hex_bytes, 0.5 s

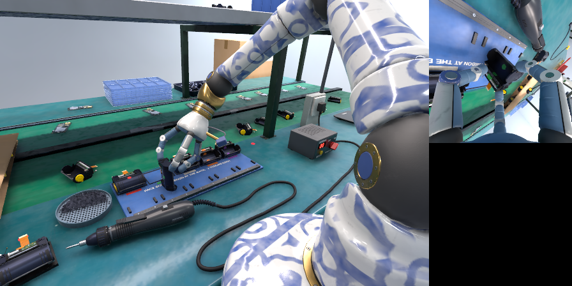R -104 324 526, -48 76 -43, -66 -64 -40, 60, tips 0 -34 146, 36 18 147, -36 17 146. Base. Camera 399, 1 44 90, 100 -3 0

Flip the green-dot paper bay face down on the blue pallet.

88C7B280E6A482281CAEC800800800800800800800800800800800800
